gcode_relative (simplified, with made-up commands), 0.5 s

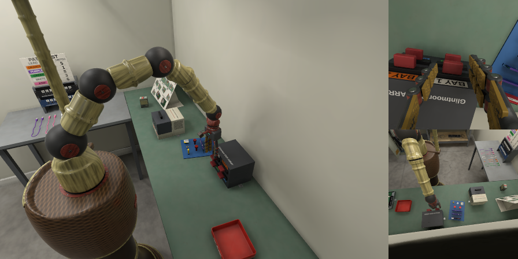R 614 300 170, 0 0 -100, -44 90 0, 57. Base. Camera 417 -609 1036, 8 79 -60, 99 -12 -2

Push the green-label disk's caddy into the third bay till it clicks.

G91 G1 X-18.3 Y-5.1 Z75.1 A0.1 B0.1 C-10.1 S87.7
